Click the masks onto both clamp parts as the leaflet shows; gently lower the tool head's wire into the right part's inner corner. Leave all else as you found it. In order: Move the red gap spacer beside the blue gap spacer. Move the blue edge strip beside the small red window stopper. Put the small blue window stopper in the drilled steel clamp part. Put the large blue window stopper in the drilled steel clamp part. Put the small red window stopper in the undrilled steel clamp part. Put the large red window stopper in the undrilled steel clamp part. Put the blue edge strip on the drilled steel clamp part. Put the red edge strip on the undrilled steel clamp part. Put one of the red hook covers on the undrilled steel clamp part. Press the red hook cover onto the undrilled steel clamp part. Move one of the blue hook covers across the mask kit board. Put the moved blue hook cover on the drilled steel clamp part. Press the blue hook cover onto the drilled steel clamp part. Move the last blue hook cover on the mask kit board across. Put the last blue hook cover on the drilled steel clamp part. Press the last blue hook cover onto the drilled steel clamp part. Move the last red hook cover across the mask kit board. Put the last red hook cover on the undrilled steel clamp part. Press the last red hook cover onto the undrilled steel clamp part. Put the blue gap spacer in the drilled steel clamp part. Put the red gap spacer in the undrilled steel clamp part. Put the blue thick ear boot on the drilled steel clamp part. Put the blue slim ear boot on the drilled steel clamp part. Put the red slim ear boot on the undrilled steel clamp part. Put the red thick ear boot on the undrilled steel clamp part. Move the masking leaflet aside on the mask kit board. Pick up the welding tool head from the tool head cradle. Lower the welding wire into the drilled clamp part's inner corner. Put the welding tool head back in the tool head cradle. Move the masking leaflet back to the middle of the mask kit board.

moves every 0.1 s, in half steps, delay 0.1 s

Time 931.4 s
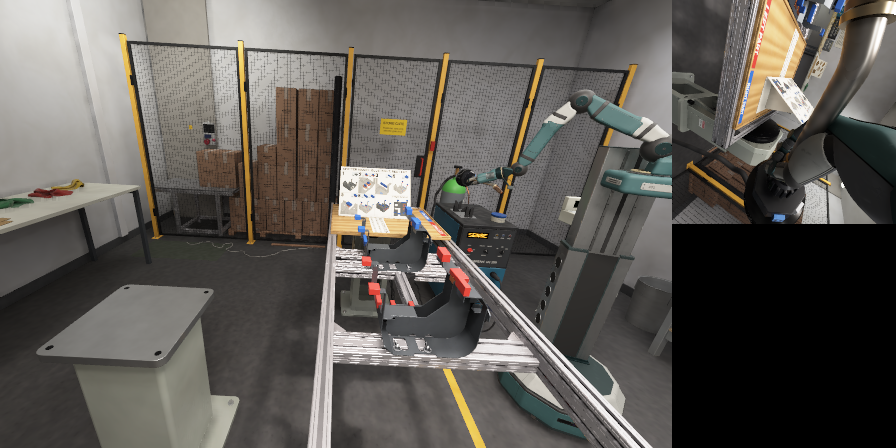C520 R701566652485542590402508480010t523534624i522551623m505568629e767459584

Rm500481492 B568497453
R506492501511502504500 B569497451
Rt488515494m500482492 B571497450
Rt488514495i500501500m500483493 B573496448
R506490500511500503500t488513495 B573496448
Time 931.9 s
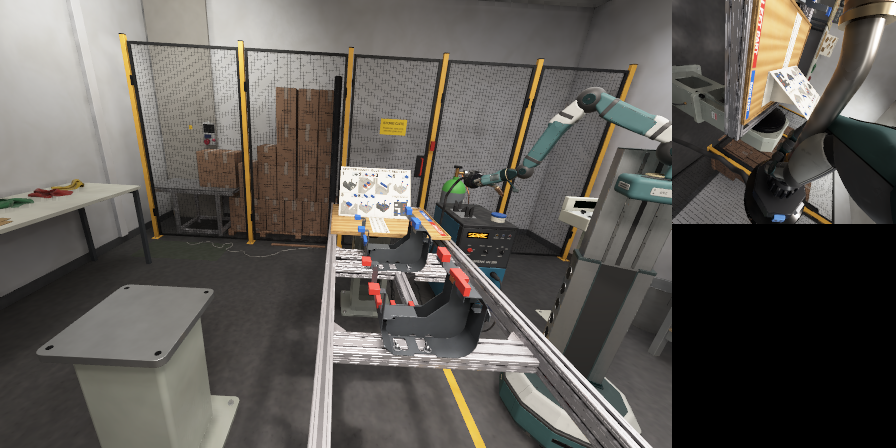C520 R705566642500542591400507496010t523534624i521551624m505567629e760459566

B574496448
B576496448
Rt488514494i499500500 B576496447
Rt487515494m500482492 B576496447
Rt487516494i499499500 B576496446
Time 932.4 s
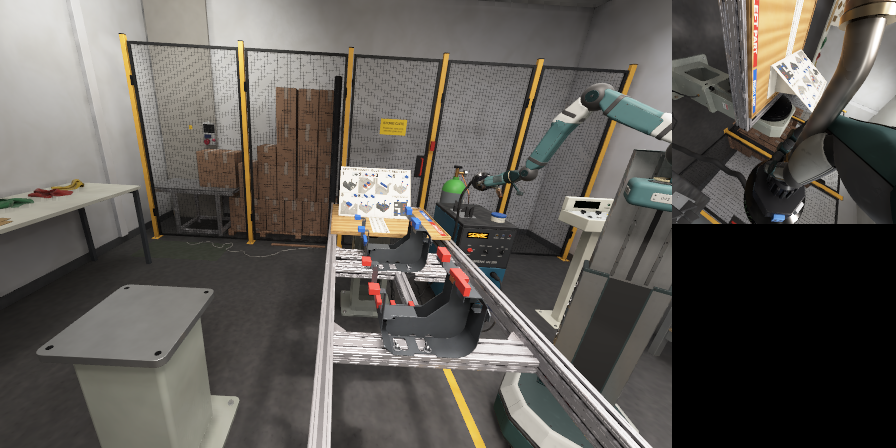C520 R707566627520542589402507518010t523534624i521551624m505568629e742459540

Rt487518493i500498500m500481492 B576496446
Rt487519493 B576496447
Rt487518493 B576496447
Rt488517494i499500500 B575496447
Rt488515494i499501500m500482492 B574496448
